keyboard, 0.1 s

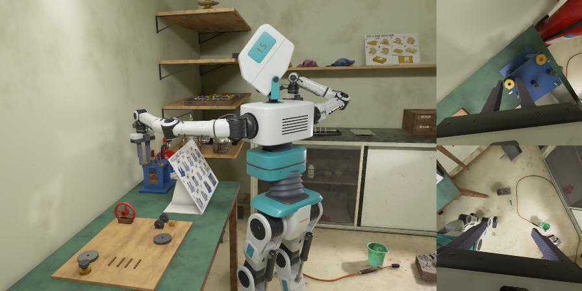R 444 320 1868, 0 100 0, 81 0 58, 128. L -416 490 1628, 0 100 0, 66 0 75, 36. Base. Camera 659, -1 24 97, 100 2 0

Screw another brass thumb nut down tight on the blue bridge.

L> x36
